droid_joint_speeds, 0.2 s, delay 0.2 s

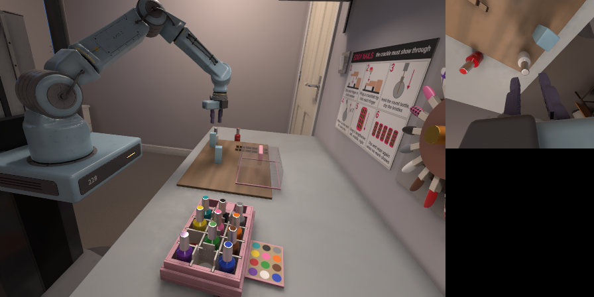R joints -70 50 -33 88 15 61 56, 431 442 113, 0 -2 -100, -71 -71 1, 27. Torso joints 495. Base. Camera 604 -494 342, -14 92 -36, 98 18 6

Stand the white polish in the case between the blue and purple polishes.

[0.00, 0.00, 0.00, 0.00, 0.00, -0.01, 0.00, 0.62, 0.000, 0.000, 0.000, 0.00]
